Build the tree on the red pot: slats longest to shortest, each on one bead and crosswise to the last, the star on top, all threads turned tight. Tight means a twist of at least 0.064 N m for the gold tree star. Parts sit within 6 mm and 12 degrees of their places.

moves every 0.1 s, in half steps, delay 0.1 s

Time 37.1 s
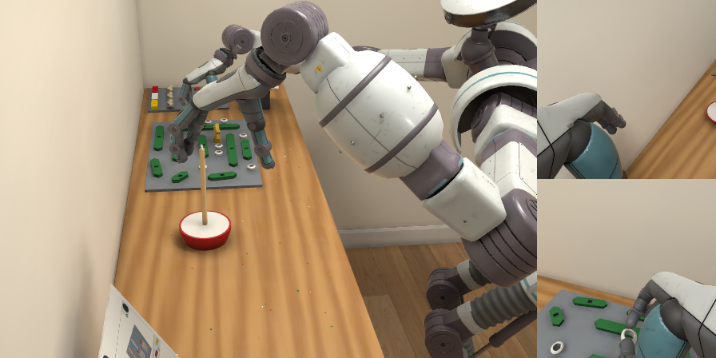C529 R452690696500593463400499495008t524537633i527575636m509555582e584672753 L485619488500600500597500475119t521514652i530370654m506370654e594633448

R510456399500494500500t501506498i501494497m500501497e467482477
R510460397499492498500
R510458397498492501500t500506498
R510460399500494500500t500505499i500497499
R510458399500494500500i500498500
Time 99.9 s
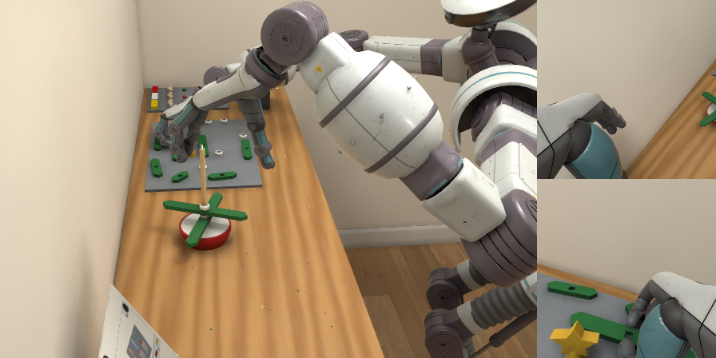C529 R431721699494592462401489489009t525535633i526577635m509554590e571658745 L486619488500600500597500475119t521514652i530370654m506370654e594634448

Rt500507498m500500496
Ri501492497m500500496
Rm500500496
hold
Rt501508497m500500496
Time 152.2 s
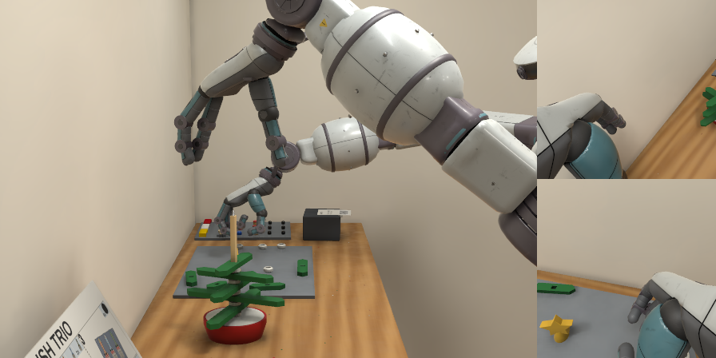C509 R478622793498592461402505517019t524531633i525586635m509555592e617554804 L485533555499600500592501461119t521514652i530370654m506370654e587547498

R495528604
R494528598502498499500
R495520581502498499500
R497516556502498499500
R498508530
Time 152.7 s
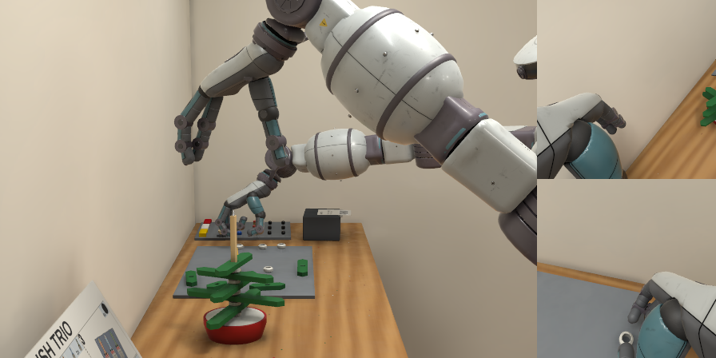C509 R477628817500592461401505514019t524531633i525586635m509555592e609563797 L485533555499600500592500461119t521514652i530370654m506370654e587547498

hold
hold
hold
R494512485t500501500i500498500
R489522470501500502500t500505500i500495500e505502504
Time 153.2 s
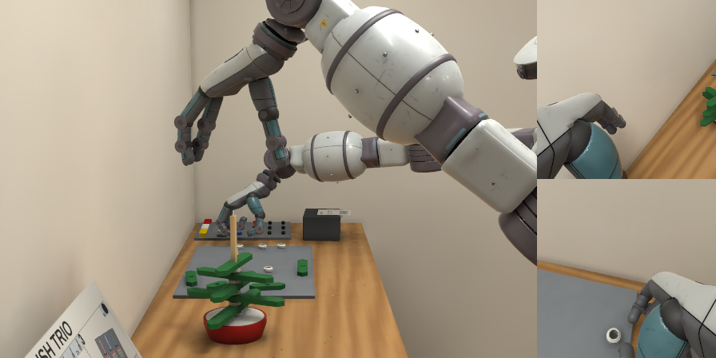C509 R477629820500593462401505514019t524531633i525586635m509555592e606565795 L485533554499600500592500461119t521514652i530370654m506370654e587547498

R488528468502502504500e509502509
R496522479i501495500
R499514489i501495500
R500506496t500501500i501495500
Rt500502500i500495500
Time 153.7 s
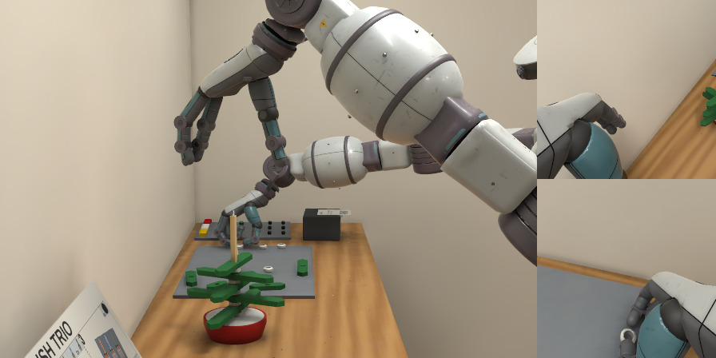C509 R475635815498593463401504515011t524536633i526579635m509555592e608566796 L485533554500600500592500461119t521514652i530370654m506370654e587547498

Rt500503500i500495500
Rt500503500i500495500
Rt500500499i500498499
Rt501503498i501497497m500500497
Rt501505497i501495496m500499496
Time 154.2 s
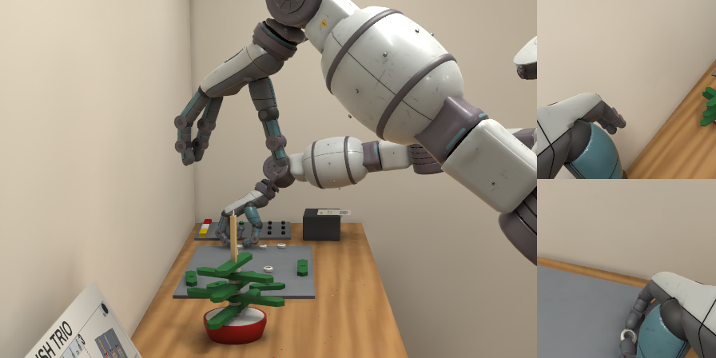C509 R475635814498593463401504515008t524536633i526575636m509555592e608566796 L485533554499600500592500461119t521514652i530370654m506370654e587547498

Ri501496498
Rt500506498i501494498m500500496
Rm500500496
R500496500m500500496
R500478496m500500496
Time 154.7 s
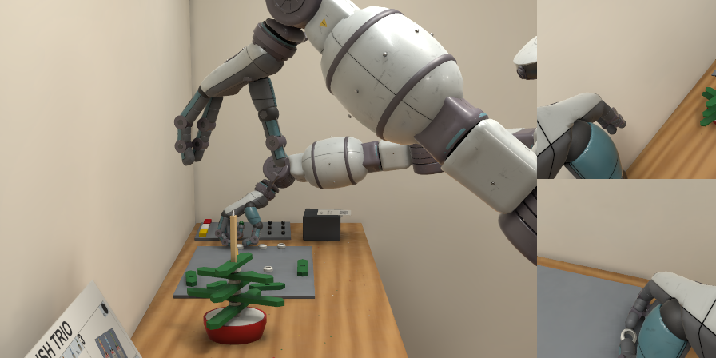C509 R475635814498593463401504515008t524536633i527575636m509554586e608566796 L485533554499600500592500461119t521514652i530370654m506370654e587547498

R499456485500496500500
R499446451500490500500t501506498m500500496
R501450419500484500500e516464514
R500454401500482500500e513464511
R499454399498480501500m500501498e507472505
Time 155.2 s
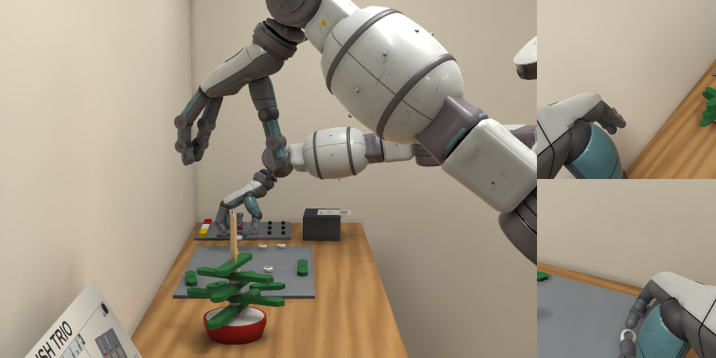C509 R475624802501593463400503507008t524536633i527575636m509554580e611558799 L485533555500600500592500461119t521514652i530370654m506370654e587547498

R499454399498480501500e503474501
R499456399498480501500e494474497
R498456397498480501500
R500458396499480498500
R498454397499480498500e480474483
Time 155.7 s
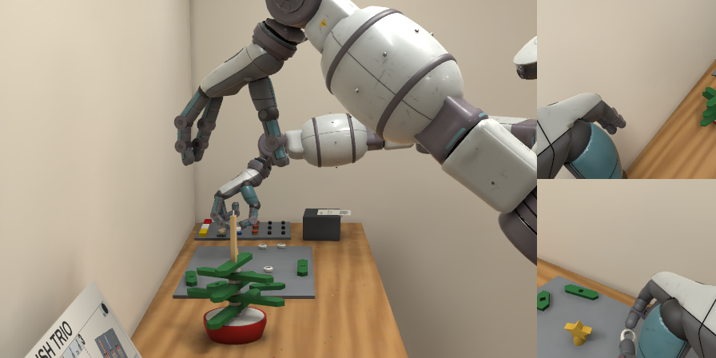C509 R475613777506593464400502491008t524536633i527575636m509555579e610552799 L485533555500600500592500461119t521514652i530370654m506370654e587547498

R497454398498480501500e482476482
R499456399498480501500e476480481
R498456397497480499500e476478476
R498456397497480499500
R498454397498480501500
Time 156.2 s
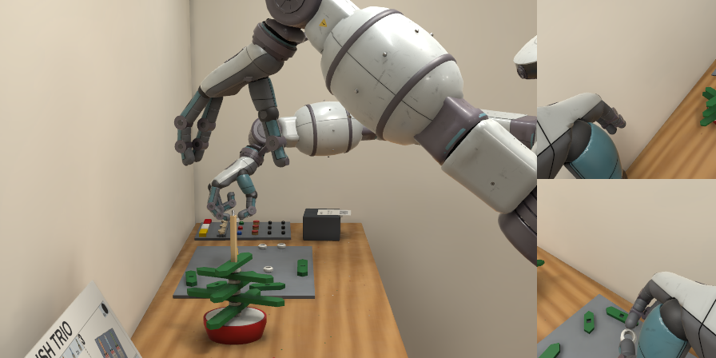C509 R475600747513593465404502471008t524536633i527575636m509555579e603545793 L485533555500600500592500461119t521514652i530370654m506370654e587547498

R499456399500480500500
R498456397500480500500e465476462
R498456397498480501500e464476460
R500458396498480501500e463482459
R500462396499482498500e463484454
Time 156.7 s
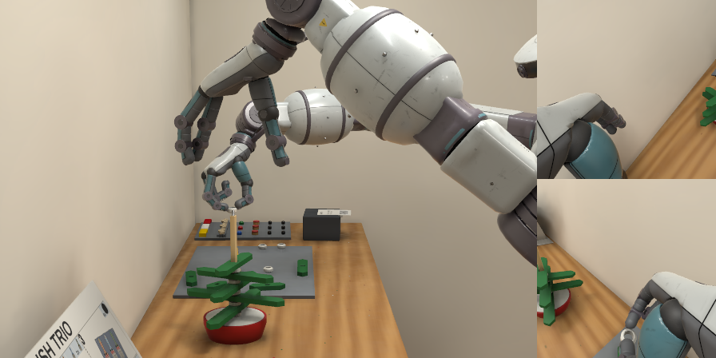C509 R475588719518593468412501453008t524536633i527575636m509555579e594540783 L485533554500600500592500461119t521514652i530370654m506370654e587547498

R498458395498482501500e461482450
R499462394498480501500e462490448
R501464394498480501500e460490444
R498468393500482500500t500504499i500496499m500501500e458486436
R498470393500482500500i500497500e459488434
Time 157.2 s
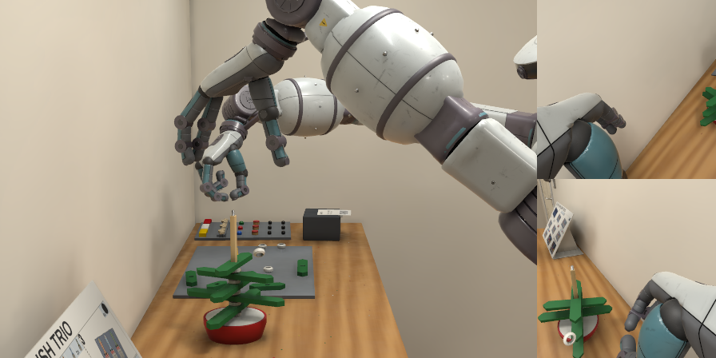C509 R475578693523593471420501440000t525542632i528570633m509555579e585536772 L485533554500600500592500461119t521514652i530370654m506370654e587547498

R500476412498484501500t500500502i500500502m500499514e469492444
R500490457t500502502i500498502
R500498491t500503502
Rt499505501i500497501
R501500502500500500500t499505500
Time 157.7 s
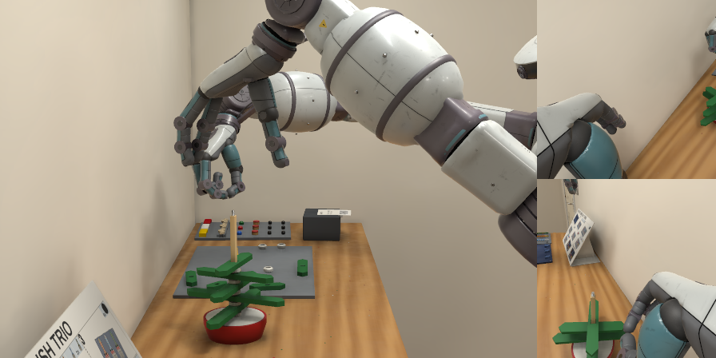C509 R475574676526593473427501432000t525545633i528566635m509554592e579534760 L485533554500600500592500461119t521514652i530370654m506370654e587547498

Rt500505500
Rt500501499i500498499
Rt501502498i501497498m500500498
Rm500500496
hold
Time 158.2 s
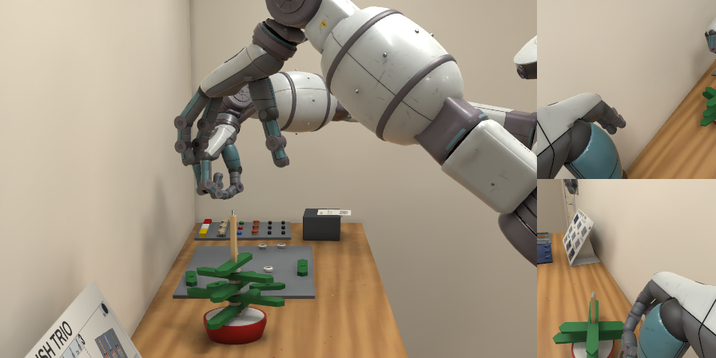C509 R475574676526593473427501432000t524548633i528565636m509554592e578534760 L485533554500600500592500461119t521514652i530370654m506370654e587547498

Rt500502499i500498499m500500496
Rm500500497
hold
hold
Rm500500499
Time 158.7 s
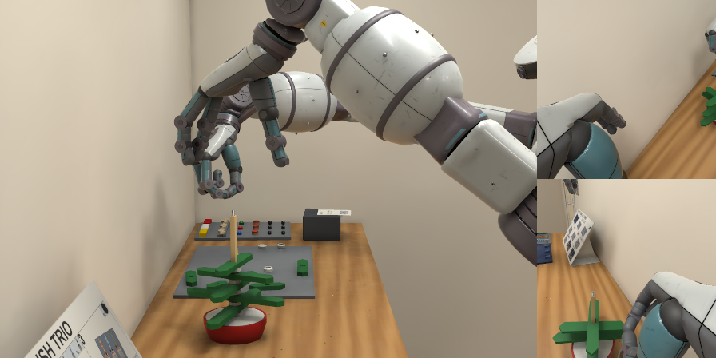C509 R475574676526593473427501432000t524548633i528565635m509554586e579534761 L485533554499600500592500461119t521514652i530370654m506370654e587547498

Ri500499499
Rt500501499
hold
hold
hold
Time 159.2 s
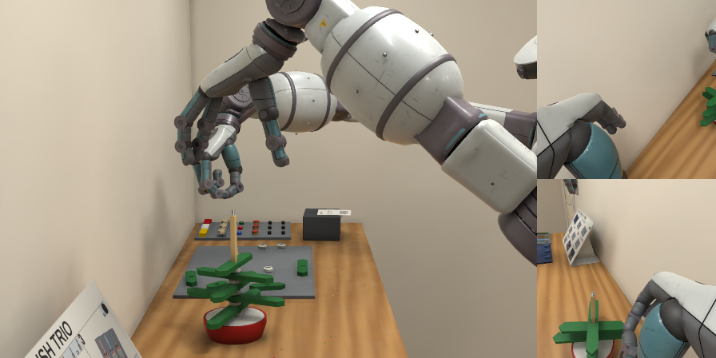C509 R475574676526593473427501432000t524548633i528565635m509554586e579534761 L485533554499600500592500461119t521514652i530370654m506370654e587547498

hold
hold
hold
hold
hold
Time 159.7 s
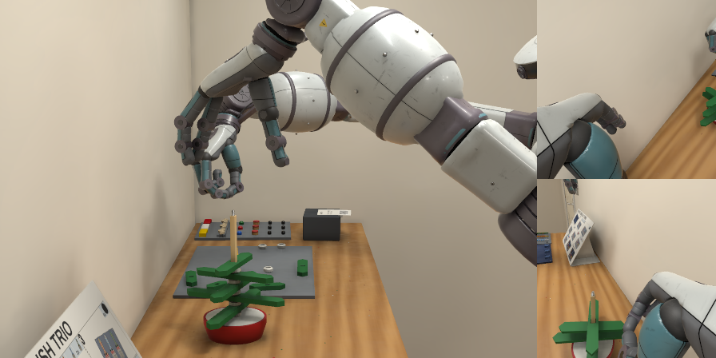C509 R475574676526593473427501432000t524548633i528565635m509554586e579534761 L485533554499600500592500461119t521514652i530370654m506370654e587547498

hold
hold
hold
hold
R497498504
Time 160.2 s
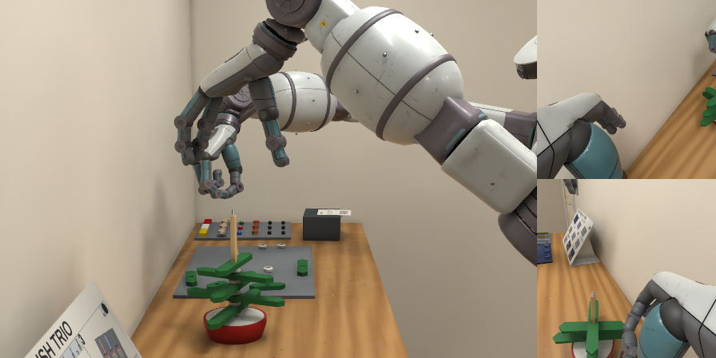C509 R475574676526593473427501432000t524548633i528565635m509554586e579534761 L485533554499600500592500461119t521514652i530370654m506370654e587547498

R486494521500502500500t500499500i500501500m500500501
R471490540500506500500t500492501i499510501m500500503
R454488562500508500500t500485502i498518501
R442488580498510501500t500485501i497518500m499500506e487502480
R439494586498510501500i498511500e483502471
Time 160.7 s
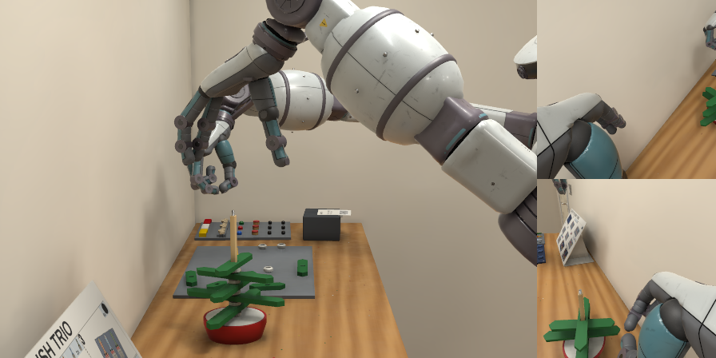C509 R467571686525593472424500435008t524538634i526578636m509554588e577535758 L485533554499600500592500461119t521514652i530370654m506370654e586547498

R439502581500510500500t500495499e481506458
R451510566500508500500
R463512546503506501500
R481508524
hold
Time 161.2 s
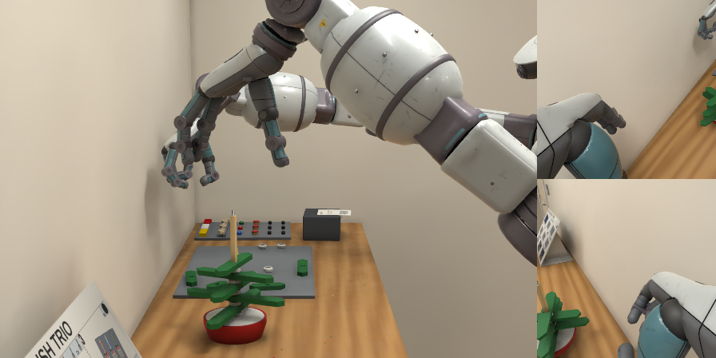C509 R455572703523592469420500441019t524531633i525585636m508554592e572537749 L485533555500600500592500461119t521514652i530370654m506370654e587547498

hold
R500500500
R500500500500500500500
hold
hold
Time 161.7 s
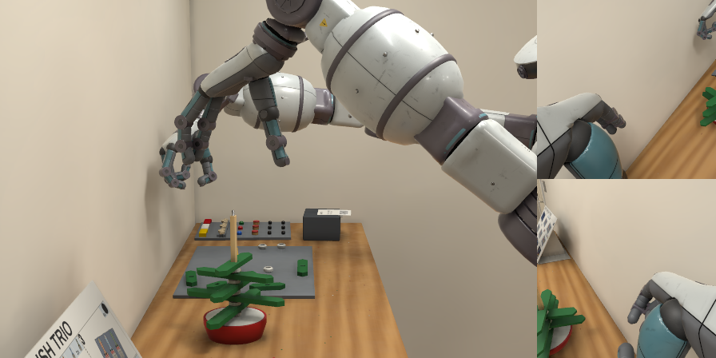C509 R454573704522593470419500441019t524531633i525585636m508554592e572537748 L485533554499600500592500461119t521514652i530370654m506370654e587547498

hold
hold
hold
hold
hold
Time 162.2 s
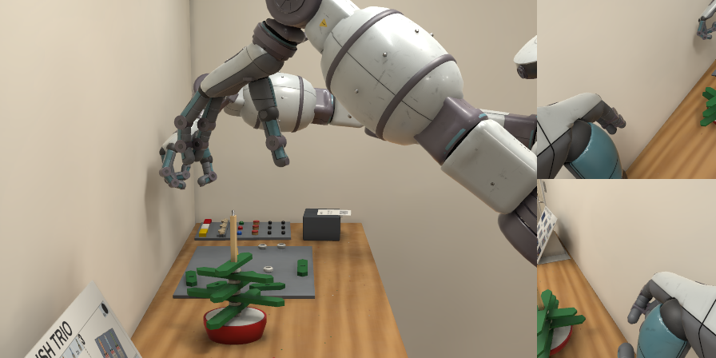C509 R454573704522593470419500441019t524531633i525585636m508554592e572537748 L485533554499600500592500461119t521514652i530370654m506370654e587547498

hold
hold
hold
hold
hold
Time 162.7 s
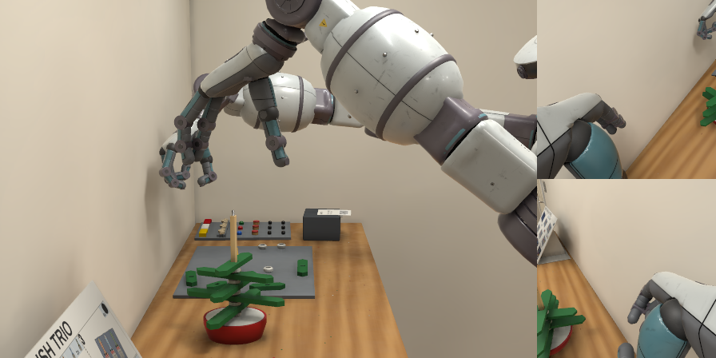C509 R454573704522593470419500441019t524531633i525585636m508554592e572537748 L485533554499600500592500461119t521514652i530370654m506370654e587547498

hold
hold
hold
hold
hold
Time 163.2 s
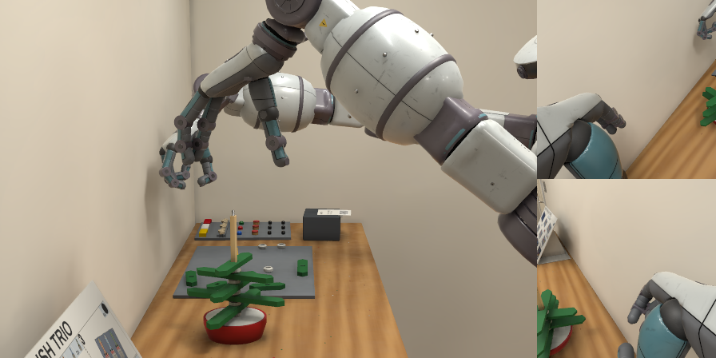C509 R454573704522593470419500441019t524531633i525585636m508554592e572537748 L485533554499600500592500461119t521514652i530370654m506370654e587547498

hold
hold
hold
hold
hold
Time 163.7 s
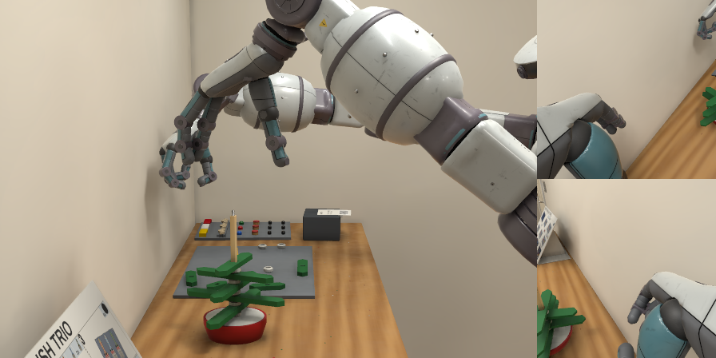C509 R454573704522593470419500441019t524531633i525585636m508554592e572537748 L485533554499600500592500461119t521514652i530370654m506370654e587547498

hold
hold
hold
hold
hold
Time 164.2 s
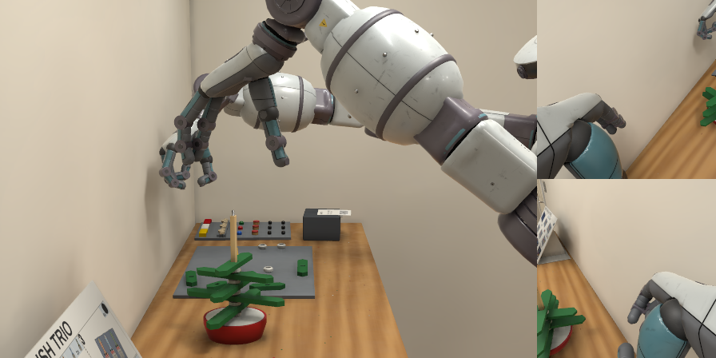C509 R454573704522593470419500441019t524531633i525585636m508554592e572537748 L485533554499600500592500461119t521514652i530370654m506370654e587547498

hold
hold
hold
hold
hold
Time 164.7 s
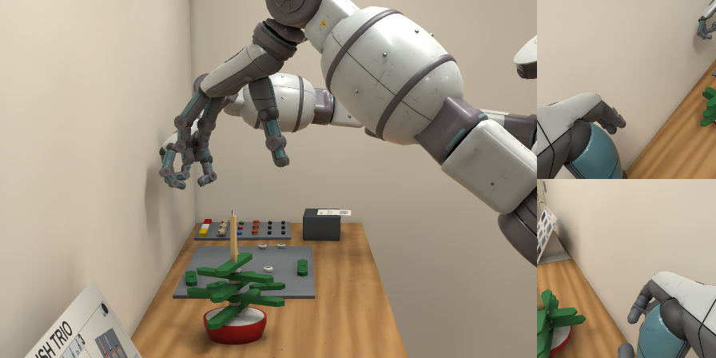C509 R454573704522593470419500441019t524531633i525585636m508554592e572537748 L485533554499600500592500461119t521514652i530370654m506370654e587547498

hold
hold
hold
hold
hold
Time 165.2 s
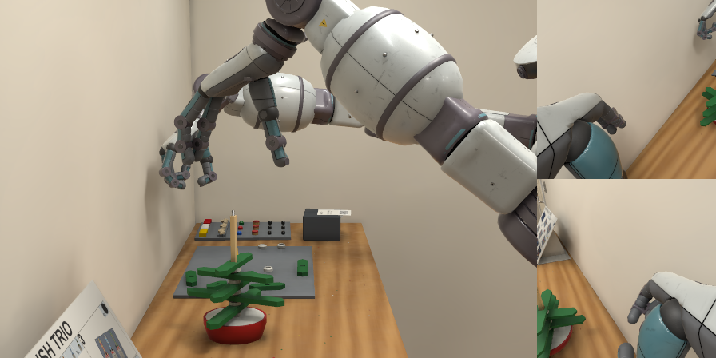C509 R454573704522593470419500441019t524531633i525585636m508554592e572537748 L485533554499600500592500461119t521514652i530370654m506370654e587547498

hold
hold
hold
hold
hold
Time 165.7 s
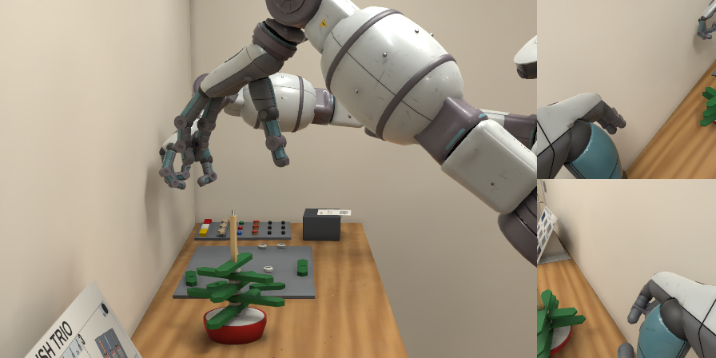C509 R454573704522593470419500441019t524531633i525585636m508554592e572537748 L485533554499600500592500461119t521514652i530370654m506370654e587547498

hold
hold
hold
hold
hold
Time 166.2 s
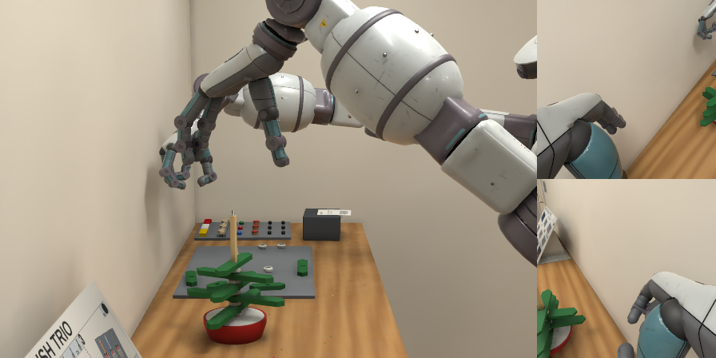C509 R454573704522593470419500441019t524531633i525585636m508554592e572537748 L485533554499600500592500461119t521514652i530370654m506370654e587547498

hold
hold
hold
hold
R508510520
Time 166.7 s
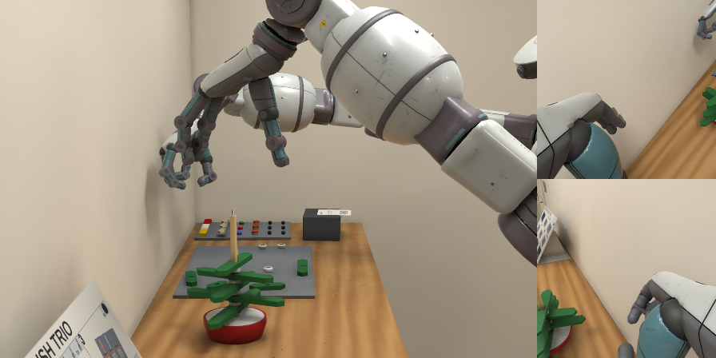C509 R454573704522593470419500441019t524531633i525585636m508554592e572537748 L485533554499600500592500461119t521514652i530370654m506370654e587547498

R519520544498504501500
R529530573498506501500
R537534589497506504500e548514597
R540538594496506502500
R541538592498506501500
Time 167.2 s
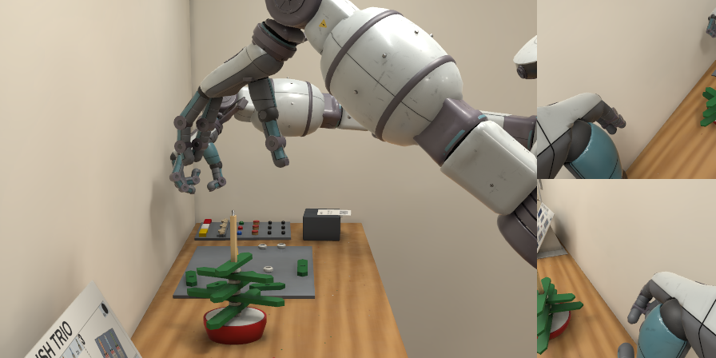C509 R460578718520593469418499443019t524531633i525585636m508554593e580540764 L485533555499600500592501461119t521514652i530370654m506370654e586548498

R538538591498506501500e554522573
R539538592498506501500e554522569
R540540594498508501500e552524565
R540544594498508501500e554526560
R539538592499506503500e553522554
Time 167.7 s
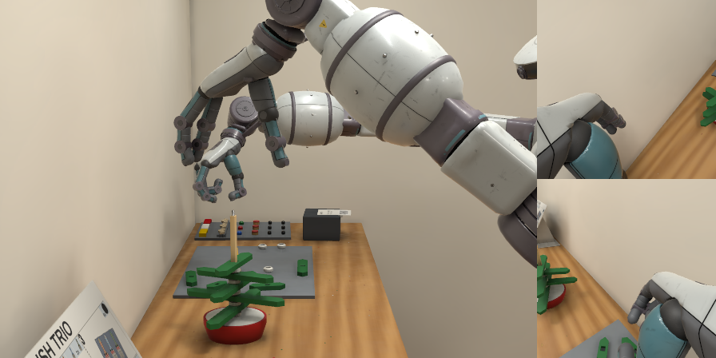C509 R472590745516593466414496450019t524531633i525585636m508554593e597548788 L485533554499600500592501461119t521514652i530370654m506370654e587547498

R538540591499506503500e547524548
R540544590498506501500e547526543
R540544590498506501500e545526540
R538544591498506501500e543526534
R538544591498506501500e541526531
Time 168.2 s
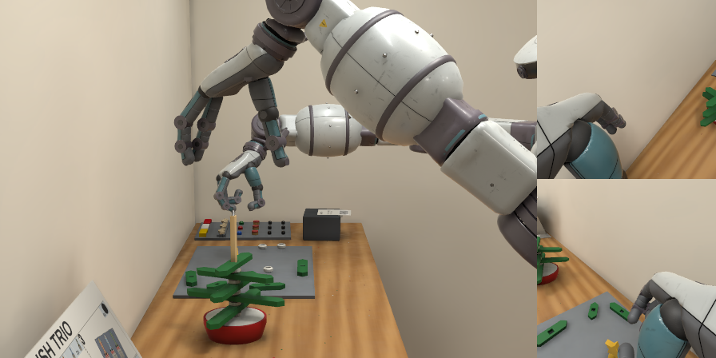C509 R482601769512593464411494455019t524531633i525585636m508554593e610555799 L485533554499600500592501461119t521514652i530370654m506370654e586548498

R538544591499506503500e540524529
R540546590499506503500e536526526
R539546588498506501500e533526521
R538550586500506500500e529526517
R536550587501506502500e523528515
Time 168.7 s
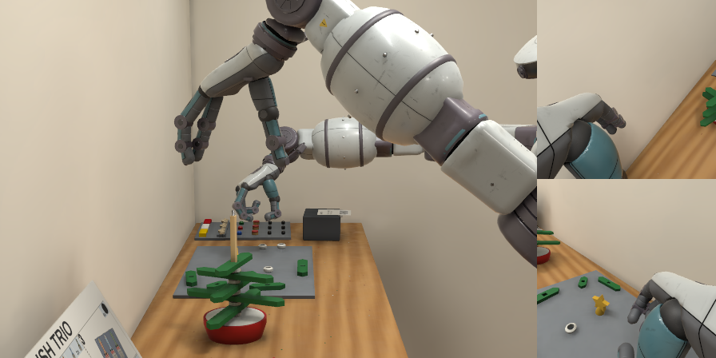C509 R492614793508592462409492460019t524531633i525585636m508554593e621562805 L485533554499600500592501461119t521514652i530370654m506370654e586548498

R536548587499504503500e521526510
R538550586498504501500e514524506
R535548581500506500500
R528540567
R520528548501502502500
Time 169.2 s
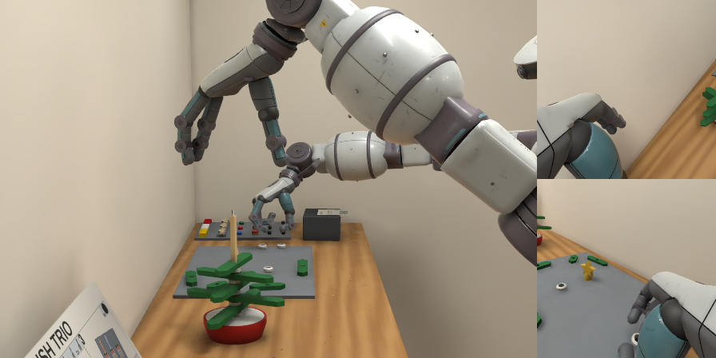C509 R501626814505592461407490464019t524531633i525585636m508554593e624567807 L485533555499600500592501461119t521514652i530370654m506370654e587547498

R510514524
hold
hold
hold
hold
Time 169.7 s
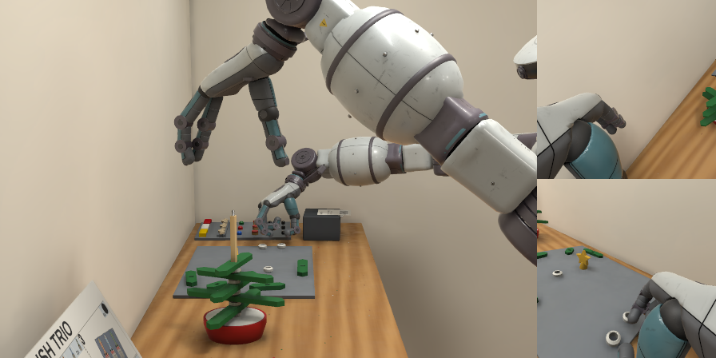C509 R504629821504592461407489465019t524531633i525585636m508554593e625570807 L485533554499600500592500461119t521514652i530370654m506370654e587547498

R501512484500502500500t500503500i500496499
R504524469t500505500i501494500
R507528469501502502500
R508522480i500495500
R506516490t500502500i500495500
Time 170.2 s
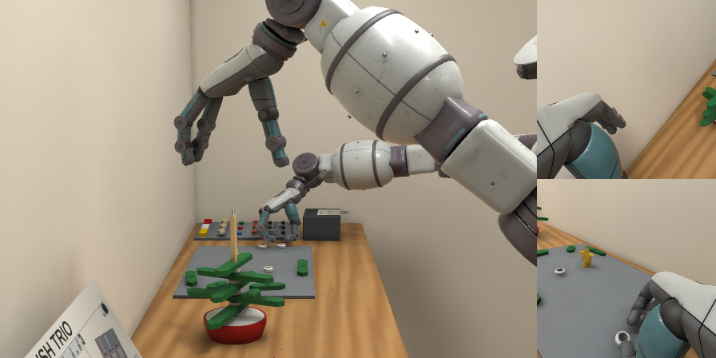C509 R505633816503592462407489466012t524534633i526580636m508554592e629572809 L485533554500600500592500461119t521514652i530370654m506370654e587547498

Ri501495500
Rt500502500i501495500
R499500498t500499500i500499500
Rt500501499i500498498m500500499
Rt500503499i500497498m501500496
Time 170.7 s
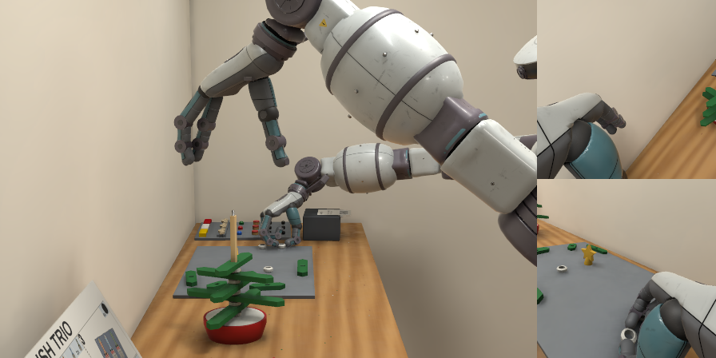C509 R505635815503592462406489466008t524536634i527575636m508554593e631573809 L485533554499600500592500461119t521514652i530370654m506370654e587547498

hold
R500496500t501505499i501495499m500500496e498492501
R497476495m500500496e502482504
R496454484500498500500t501503499i501497499m500500496e504474507
R491448453500494500500t500503499m500500496e505474506
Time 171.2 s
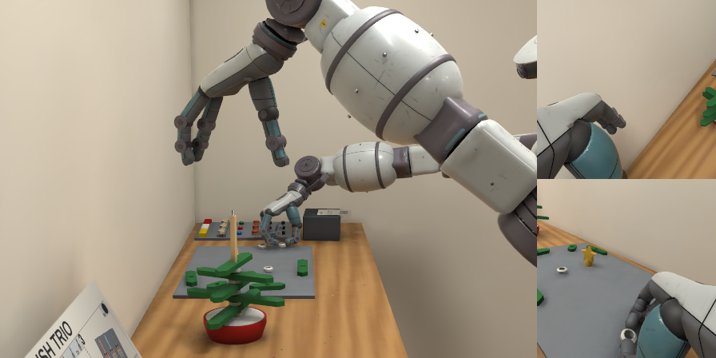C509 R505632814503592461407489466008t524536634i527575636m509554586e631570810 L485533555500600500592500461119t521514652i530370654m506370654e587547498

R485450420501492497500e502472504
R482454401501490497500e494474501
R479454398499490498500i500496498e489476497
R480456400499490498500t500504499m500501499e483478493
R482456399501490497500t500505498i500495497m500501498e478476491
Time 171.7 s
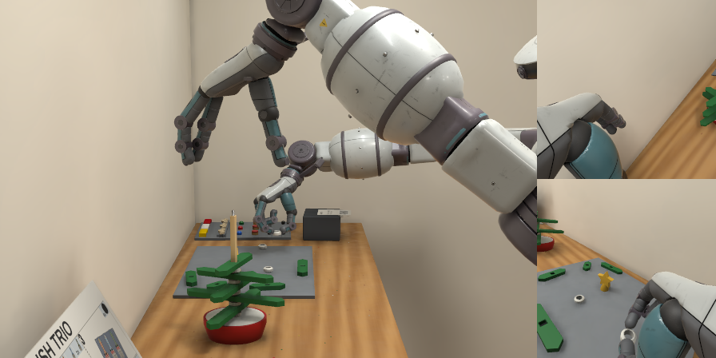C509 R501620794507592462409490460008t524536634i527575636m509554583e630564810 L485533554500600500592500461119t521514652i530370654m506370654e587547498

R481456397501490497500m500501497e471476488
R481454397499490498500t501506497i501494497m500500497e468476485
R481454397499490498500e468476483
R482456399500490500500t501505498i501495498e463476481
R480456400502490499500t500505498e461476477
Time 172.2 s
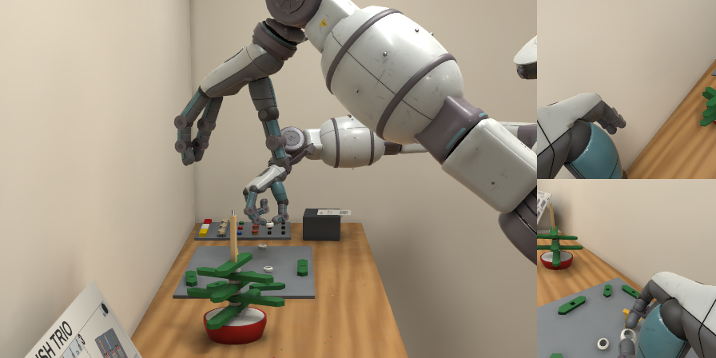C509 R496607764513593464413493450008t525536633i526575636m509555580e621556806 L485533554500600500592500461119t521514652i530370654m506370654e587547498

R480454400501490497500t500503499i501497499e454476472
R481454397499488498500m500500502e455476469
R481454397500490500500m500500503e454474468
R482456399500490500500i500497498e452474464
R481454397499490498500e452472460
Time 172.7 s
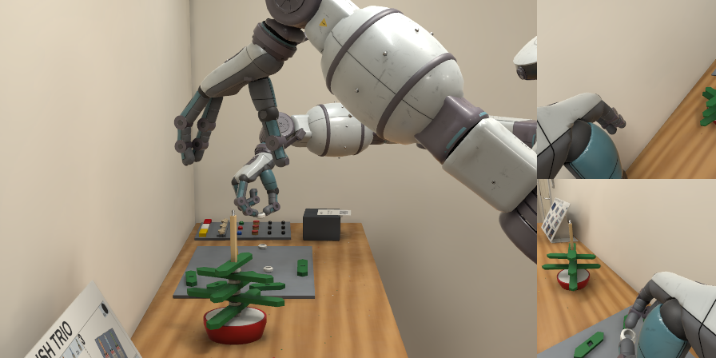C509 R491596739517593466418494443008t525536633i527575636m509555581e611550800 L485533555500600500592500461119t521514652i530370654m506370654e587547498

R481458397501490497500e447472453
R481458397502490499500m500499501e445476450
R481458397502490499500e448478448
R480462396500490500500e445476443
R481464395500490500500e449476441
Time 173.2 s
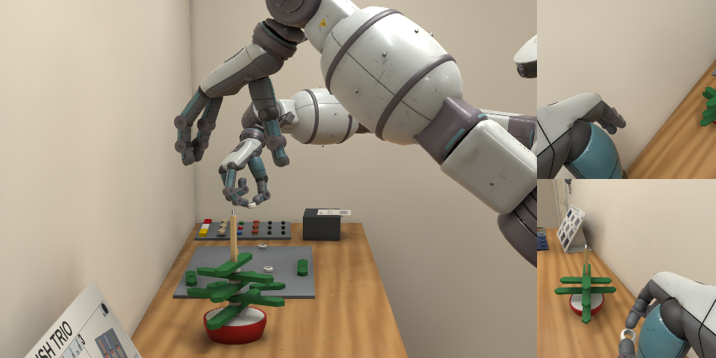C509 R486584712522593469424496435008t525536633i526575636m509554583e597543787 L485533554500600500592500461119t521514652i530370654m506370654e586547498

R481462395502490499500e448478435
R481468395502490499500e444480427
R479468394502490499500e452478426
R480472391502492499500e452482421
R481478390502492499500e452484417
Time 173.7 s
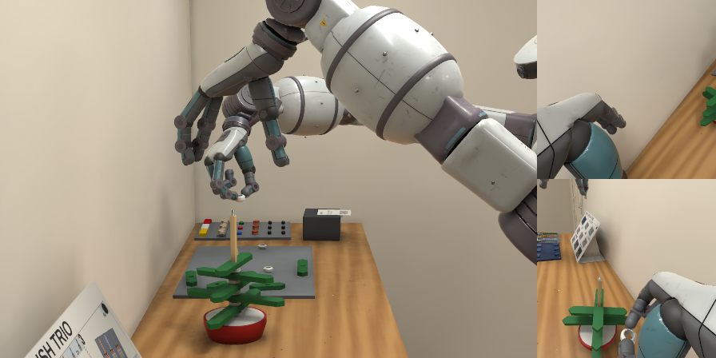C509 R480574680526593473431499427008t525536633i526575636m509554583e580536764 L485533554500600500592500461119t521514652i530370654m506370654e587547498

R480482391500490500500e457488412
R481488397500490500500e460492410
R484496413500494500500
R489500436501496502500
R495502469
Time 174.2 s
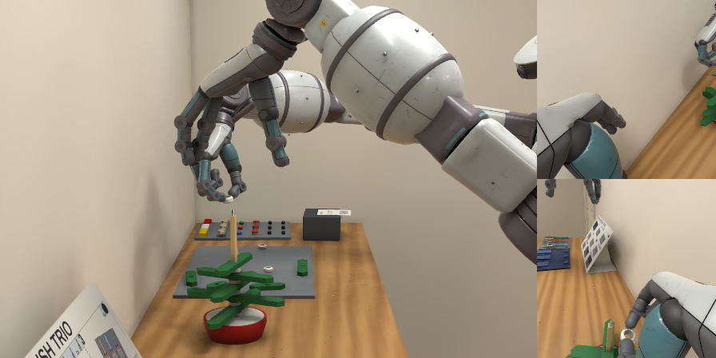C509 R475571654529593476437500422008t525536633i526575636m509554583e570535743 L485533554500600500592500461119t521514652i530370654m506370654e587547498

R498500492
hold
hold
R514504488
R527508477
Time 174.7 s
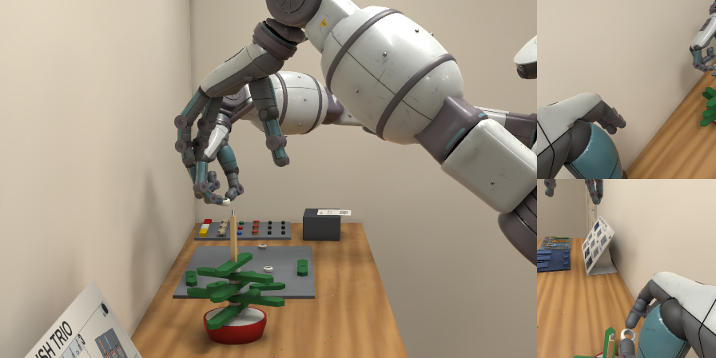C509 R475571652529593476437500422008t525536633i526575636m509554583e570535742 L485533555499600500592500461119t521514652i530370654m506370654e587547498

R524516481
R513522491e503500510
R505524497e500504504
R502522499
R500538500
